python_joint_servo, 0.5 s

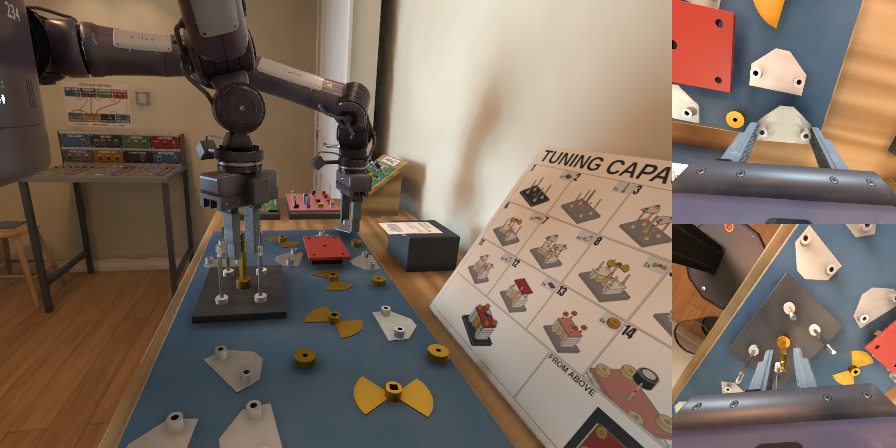R joints 115 11 -117 108 -62 16 57, 404 -5 942, 0 0 -100, 78 62 0, 24. L joints 95 10 -134 34 -67 38 -61, 667 245 899, 0 0 -100, 1 100 0, 69. Torso joints 731. Base. Camera 380 -562 1148, 29 91 -29, 96 -29 4
right.servo_j([2.002, 0.190, -2.039, 1.892, -1.080, 0.277, 1.002])
right.gripper.move(0.024)
left.servo_j([1.661, 0.171, -2.342, 0.587, -1.170, 0.665, -1.064])
left.gripper.move(0.069)
torso.move(0.731)
base.move(0.000, 0.000, 0.000)

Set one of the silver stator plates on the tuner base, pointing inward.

right.servo_j([2.121, 0.304, -2.029, 1.981, -1.107, 0.364, 0.875])
right.gripper.move(0.064)
left.servo_j([1.946, 0.410, -2.119, 1.258, -1.299, 0.445, -0.347])
left.gripper.move(0.065)
torso.move(0.730)
